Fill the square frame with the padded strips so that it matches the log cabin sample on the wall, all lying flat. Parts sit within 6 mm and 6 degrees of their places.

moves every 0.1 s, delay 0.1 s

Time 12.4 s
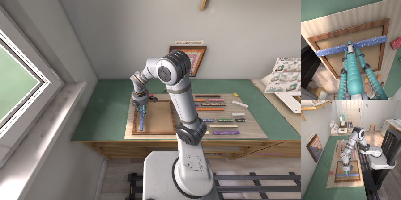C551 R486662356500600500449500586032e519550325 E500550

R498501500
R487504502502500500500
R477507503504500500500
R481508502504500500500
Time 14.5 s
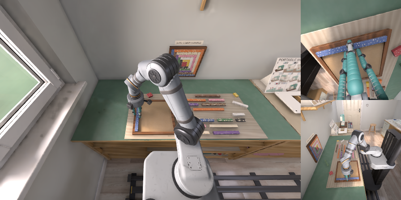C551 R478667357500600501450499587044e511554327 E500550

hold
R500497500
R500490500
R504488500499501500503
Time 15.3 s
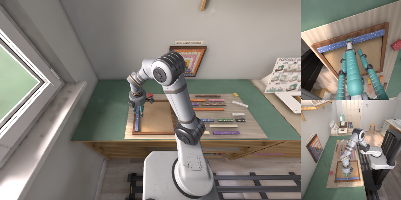C551 R483663356500600500457500590048e517551325 E500550

R558499493500524500500
R562499493499525500500
R563500493499526499500e544493489
R562500493499525499500e541494489
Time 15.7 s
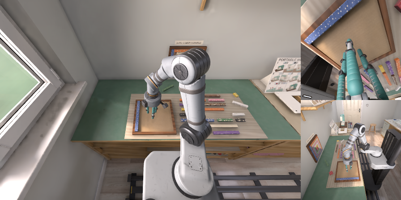C551 R507662354499600501490499600048e533546321 E500550

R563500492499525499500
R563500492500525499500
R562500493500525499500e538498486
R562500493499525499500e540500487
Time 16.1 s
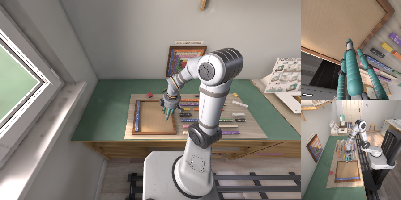C551 R534662350499600501528500596048e551543315 E500550

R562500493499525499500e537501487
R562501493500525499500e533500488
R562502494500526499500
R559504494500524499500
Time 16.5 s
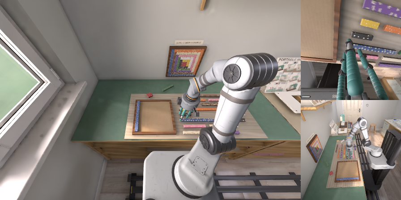C551 R561662347499600500562500578048e567543309 E500550

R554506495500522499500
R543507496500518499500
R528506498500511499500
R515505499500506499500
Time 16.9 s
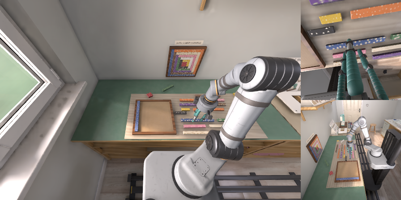C551 R584665345499600500584501554048e579544308 E500550

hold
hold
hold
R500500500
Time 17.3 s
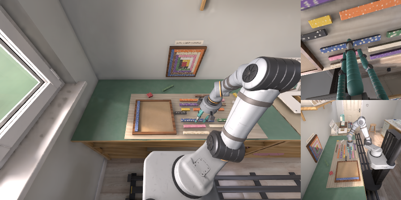C551 R588666344500600500587500549048e581545309 E500550

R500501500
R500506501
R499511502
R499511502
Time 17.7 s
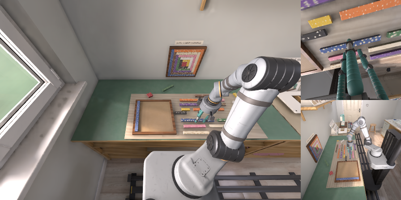C551 R588667344500600500587500550048e581545310 E500550

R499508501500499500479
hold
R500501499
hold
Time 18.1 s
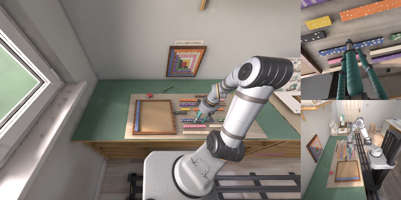C551 R588671345500600500586500550044e581547313 E500550

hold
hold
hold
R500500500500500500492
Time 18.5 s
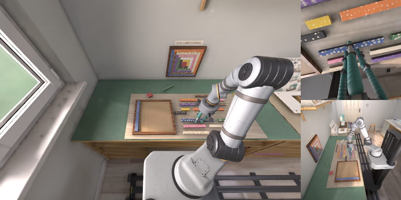C551 R588671345500600500586500550033e582547313 E500550

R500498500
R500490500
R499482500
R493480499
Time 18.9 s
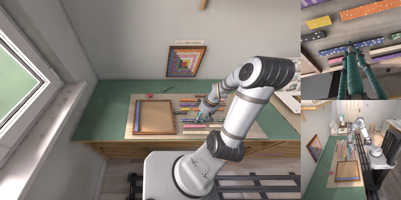C551 R588669344500600500586500550032e581546311 E500550

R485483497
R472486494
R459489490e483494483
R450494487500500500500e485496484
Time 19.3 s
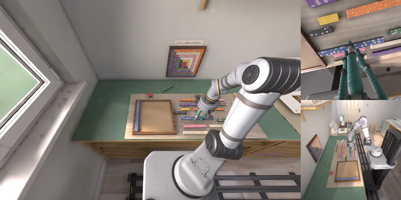C551 R581661343500600500586500550032e576543304 E500550

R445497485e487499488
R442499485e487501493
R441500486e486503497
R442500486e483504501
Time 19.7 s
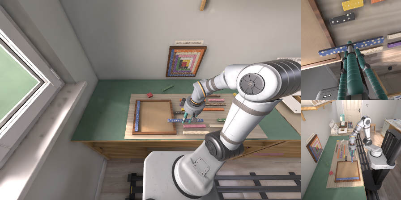C551 R558659338502600501586498550032e569542298 E500550

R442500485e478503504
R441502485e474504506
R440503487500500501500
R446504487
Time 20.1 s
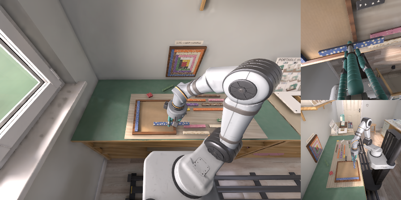C551 R532660332501600501586499550032e560543300 E500550

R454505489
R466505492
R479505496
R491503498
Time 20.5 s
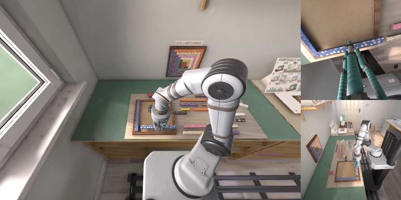C551 R513661327501600501587499550032e547545303 E500550

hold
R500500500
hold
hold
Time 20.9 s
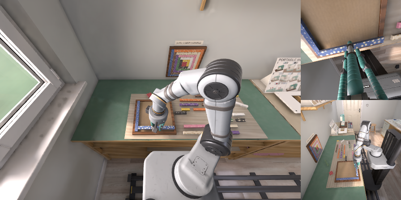C551 R510662326500600501586500550032e545545304 E500550

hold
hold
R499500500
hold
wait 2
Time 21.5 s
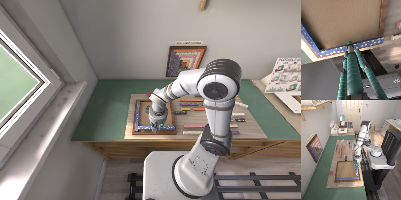C551 R510662326500600501586500550032e545546304 E500550

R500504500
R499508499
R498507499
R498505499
